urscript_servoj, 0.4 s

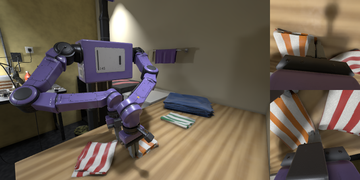R joints 38 41 107 118 -106 -100 118, 379 -87 835, 10 8 -99, -25 -96 -11, 3. L joints 67 -13 87 44 -80 -100 -89, 510 -86 835, -3 13 -99, 0 -99 -13, 8. Torso joints 829. Base. Camera 865 -340 1230, -78 57 -26, 58 81 1
servoj([0.6665, 0.7154, 1.8597, 2.0632, -1.8425, -1.7535, 2.0541]) # right
rq_move(246) # right
servoj([1.1658, -0.2321, 1.5247, 0.7599, -1.3898, -1.7420, -1.5512]) # left
rq_move(232) # left
set_torso([0.829])
set_base([0.000, 0.000, 0.0000])

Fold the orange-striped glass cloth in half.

servoj([0.6703, 0.7188, 1.8599, 2.0701, -1.8359, -1.7576, 2.0587]) # right
rq_move(245) # right
servoj([1.1788, -0.2067, 1.5265, 0.8023, -1.3741, -1.7600, -1.5303]) # left
rq_move(146) # left
set_base([0.000, 0.000, 0.0001])
